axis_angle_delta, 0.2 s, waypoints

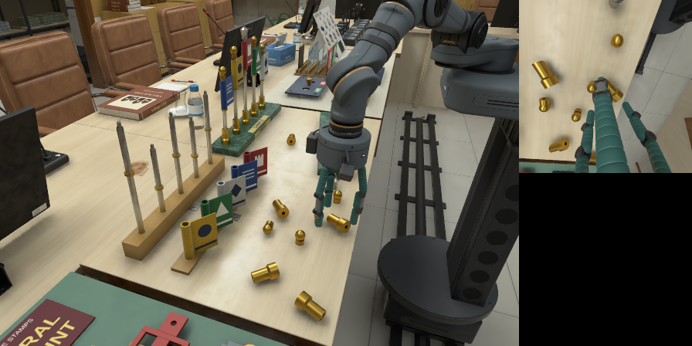R 370 548 47, 0 0 -100, -55 -83 0, 74. Base. Camera 305 1204 535, 29 -81 -52, -94 -35 0

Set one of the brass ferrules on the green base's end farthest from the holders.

position: 0.1 0.0 -0.5; rotation: 0.93 -0.32 -0.19 0.1
base: 0.0 0.0 0.0
